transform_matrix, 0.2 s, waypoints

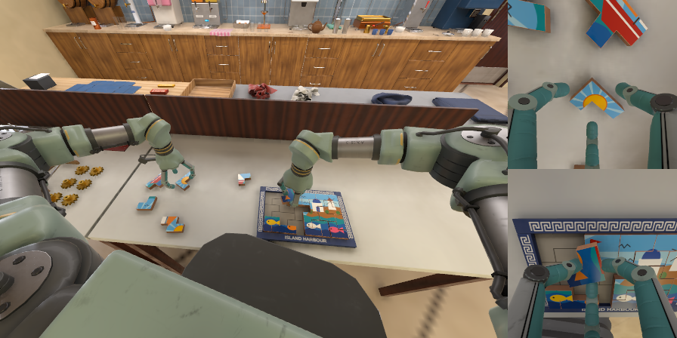R 463 3 58, 0 0 -100, -28 -96 0, 30, tips 0 -24 146, 19 11 146, -20 11 146. L 414 459 44, 0 0 -100, 53 85 0, 72, tips 0 44 146, 38 -22 146, -38 -23 146. Base. Head 19 48. Camera 100 28 587, 63 21 -75, 32 -95 0
right matrix: 0.960 -0.282 0.003 0.463 -0.282 -0.960 -0.001 0.003 0.004 0.000 -1.000 0.058; gripper: 0.030; thumb: 0.000 -0.024 0.146; index: 0.019 0.011 0.146; middle: -0.020 0.011 0.146
left matrix: -0.849 0.529 -0.002 0.414 0.529 0.849 0.000 0.459 0.002 -0.001 -1.000 0.044; gripper: 0.072; thumb: 0.000 0.044 0.146; index: 0.038 -0.022 0.146; middle: -0.038 -0.023 0.146
base: 0.000 0.000 0.000
head: 0.328 0.839

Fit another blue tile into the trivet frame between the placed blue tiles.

right matrix: 0.977 0.212 -0.004 0.435 0.212 -0.977 -0.004 -0.013 -0.005 0.003 -1.000 0.058; gripper: 0.015; thumb: 0.000 -0.013 0.142; index: 0.005 0.003 0.139; middle: -0.005 0.003 0.140
left thumb: 0.000 0.043 0.146; middle: -0.039 -0.022 0.146
head: 0.327 0.839
